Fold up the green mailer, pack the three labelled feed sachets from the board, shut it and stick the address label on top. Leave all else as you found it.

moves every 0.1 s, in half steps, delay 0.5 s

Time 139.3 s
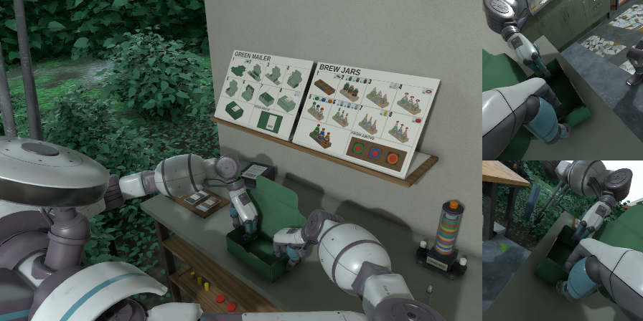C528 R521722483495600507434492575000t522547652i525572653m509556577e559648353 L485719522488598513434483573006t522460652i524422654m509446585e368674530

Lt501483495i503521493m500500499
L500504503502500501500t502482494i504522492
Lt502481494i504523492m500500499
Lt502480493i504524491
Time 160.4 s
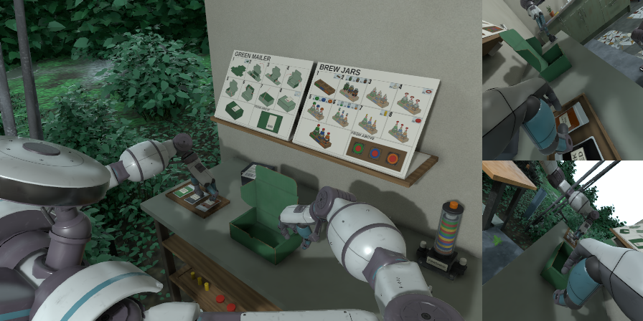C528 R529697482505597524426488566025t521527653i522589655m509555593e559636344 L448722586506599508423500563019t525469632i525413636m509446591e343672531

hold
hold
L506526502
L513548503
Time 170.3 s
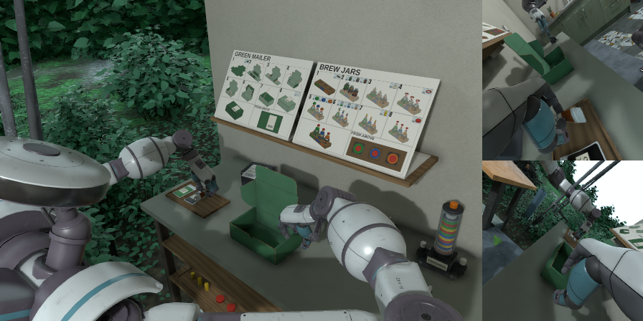C528 R529697482505597523426488566025t521527653i522589655m509555593e559636343 L449717585506599508423500563000t524458634i527433636m509446591e343670531

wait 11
L502498494501500498500
L518486460503502497500
L535472423507504495500
L547464402508506494500
L547464399508506494500e480500496
L546466400506506492500e486498499
L546468400506506492500e493498499
L550476401502506494500e508504499
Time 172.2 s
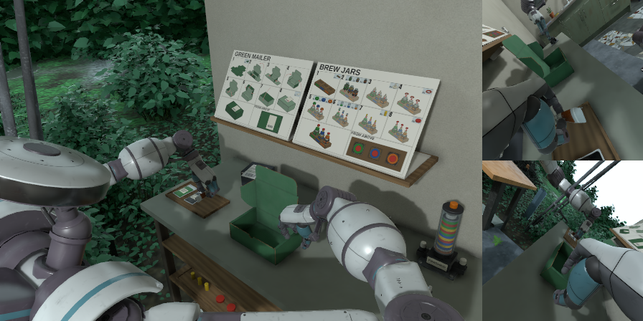C528 R529697482505597523426488566025t521527653i522589655m509555593e559636343 L451716580508599509423500564000t524458634i527433636m509446591e342670531

L557482402501504496500e524506502
L567490410e541510503
L577496416e557512503
L585500422500500497500e567514501
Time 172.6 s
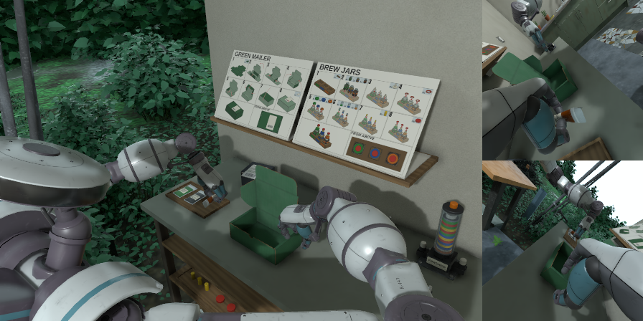C528 R529697482505597523426488566025t521527653i522589655m509555593e559636343 L462707557513598516426499567000t524458634i527433636m509446591e337670530

L589504430497500495500e569518498
L592510439496500486500e563530493
L594518446492500478500e556540486
L595524448490500474500
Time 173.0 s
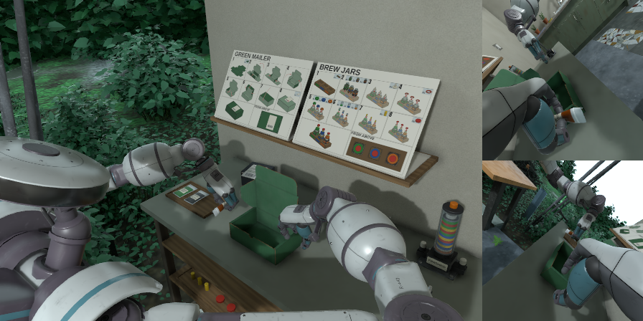C528 R529697482505597523426488566025t521527653i522589655m509555593e559636343 L476705538515597517427499568000t524458634i527433636m509446591e345672531

L588526453490500474500
L565544468492498478500
L537564484492498481500
L514580499494498482500
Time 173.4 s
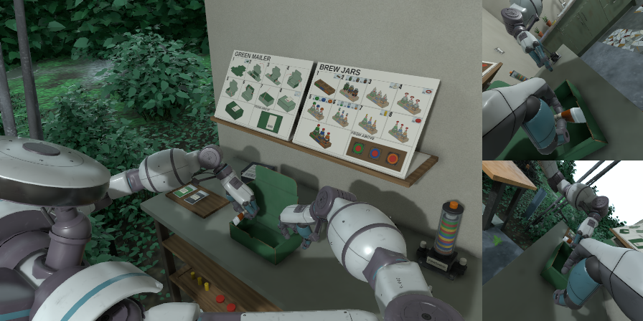C528 R529697482505597523426488566025t521527653i522589655m509555593e559636343 L493706527520597515427505568000t524458634i527433636m509446591e356675530

L502584504496498483500e475554474
L501566506
L500544503498500496500
L503520500
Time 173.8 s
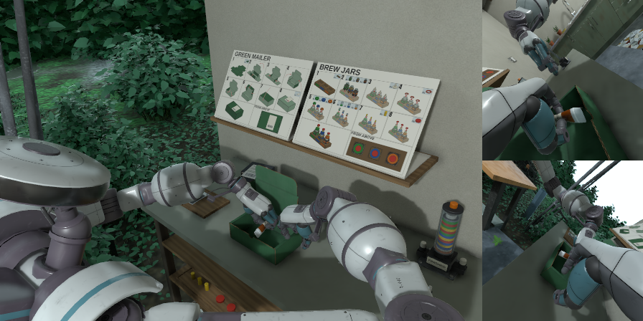C528 R529697482505597523426488566025t521527653i522589655m509555593e559636343 L510713518535593509429520567000t524458634i527433636m509446591e365685526

L500510500
hold
hold
hold
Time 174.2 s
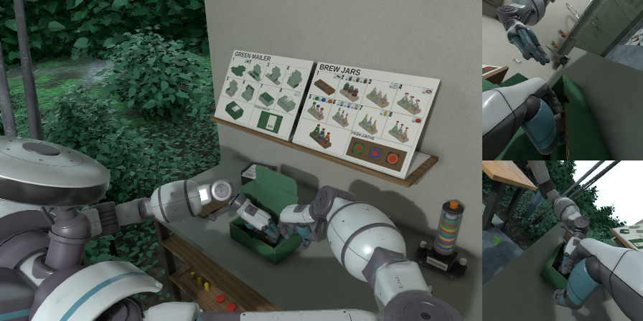C528 R528697482505597523426488566025t521527653i522589655m509555593e559636343 L511728519543590507430529566000t524458634i527433636m509446591e362696521

hold
hold
hold
hold
